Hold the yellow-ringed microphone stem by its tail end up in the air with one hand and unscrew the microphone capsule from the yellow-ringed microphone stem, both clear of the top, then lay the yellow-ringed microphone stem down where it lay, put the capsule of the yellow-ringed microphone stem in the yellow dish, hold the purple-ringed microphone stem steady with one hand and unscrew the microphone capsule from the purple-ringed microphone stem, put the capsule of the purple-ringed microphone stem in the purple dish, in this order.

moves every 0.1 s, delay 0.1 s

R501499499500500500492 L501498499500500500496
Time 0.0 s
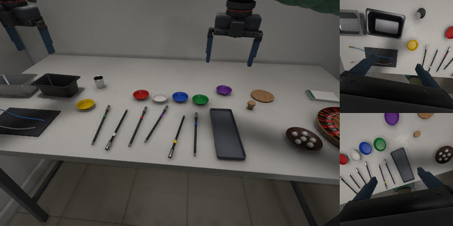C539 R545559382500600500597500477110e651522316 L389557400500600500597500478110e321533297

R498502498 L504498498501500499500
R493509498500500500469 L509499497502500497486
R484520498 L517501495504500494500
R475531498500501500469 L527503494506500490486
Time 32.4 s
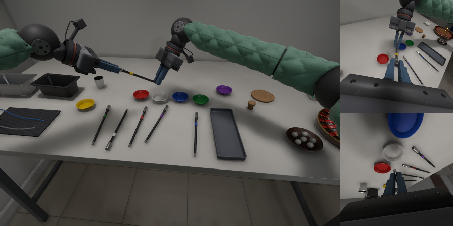C539 R487594411453583471553500415007e609559345 L457570392570555545563481425011e318548292

L500498498461470476500
L500497498460469475500
L500497498461470476500
L499498498461470476500e501497501
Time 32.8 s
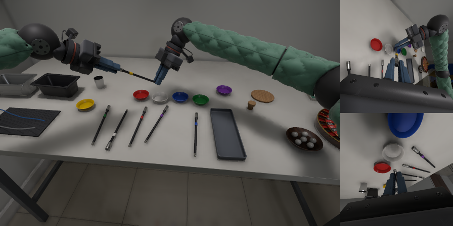C539 R487594411454584471553500415007e608558345 L457570392571555544567427485011e318548292

L499498498460469475500
L500497498460469476500
L500497498461470476500
L499497498461470476500
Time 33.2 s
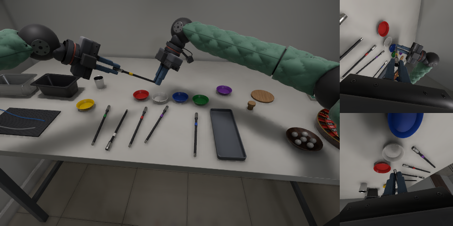C539 R486594411454584471553500415007e608559345 L457570392571555544527421556011e318548291

L499498498461470476500
L499498498463471477500
L500497498478483487500
L500497498492494496500
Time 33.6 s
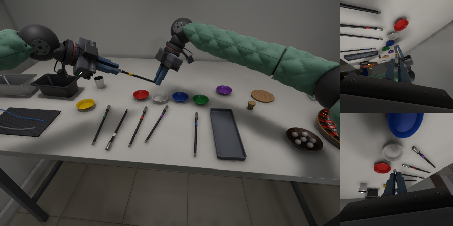C539 R486594411454584471553500415007e608558345 L457570392571555544473463589011e318549291

hold
hold
L500498498501500500510
L501499499501500500509
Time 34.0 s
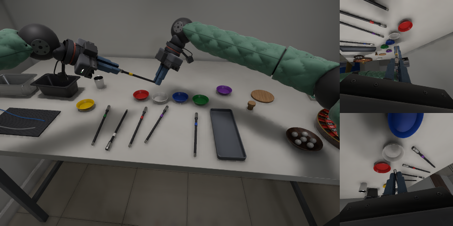C539 R486594411454584471553500415007e608559345 L457570392571555544470466589011e318549291

hold
L501499498503503502500
L501498498516513511500
L501498499531524520500e502495504
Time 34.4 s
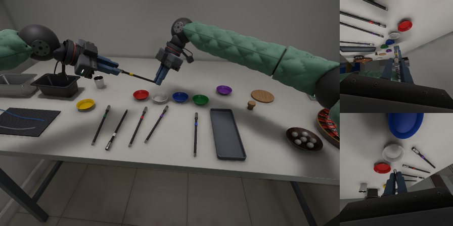C539 R487594411454584471553500415007e609558345 L457570392571555544475460588020e318549291

L501499499538529523500
L501498499540531524500
L501499498540531525500
L501498499540531525500
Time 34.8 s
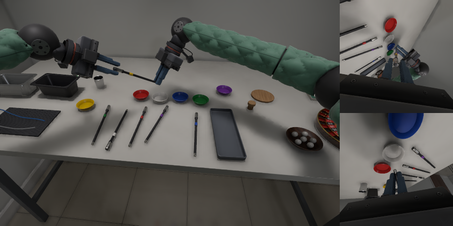C539 R487594411454584471553500415007e609558345 L457570392571555544530420552020e318548292

L501498499540531524500
L501498499539530524500
L500498498540530524500
L501499498540531524500e502495502
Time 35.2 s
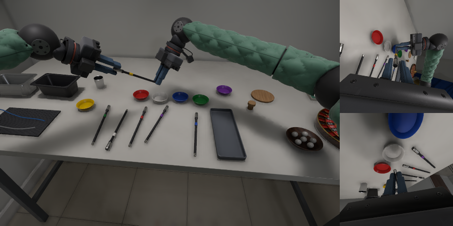C539 R487594411454584471553500415007e609558345 L457570392571555545568429481020e318549291

Re494501502 L501498499540531525500
L501497499541531526500
L501499498540531525500
L501499498539530524500
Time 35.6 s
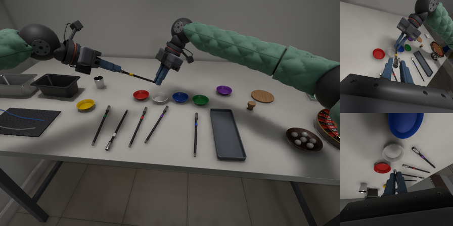C539 R487595411454584471553500415007e609558345 L457570392570555545561485422020e318548291

L500498499540531524500
L500499499540531525500
L501498499539530524500
L502498498540530525500
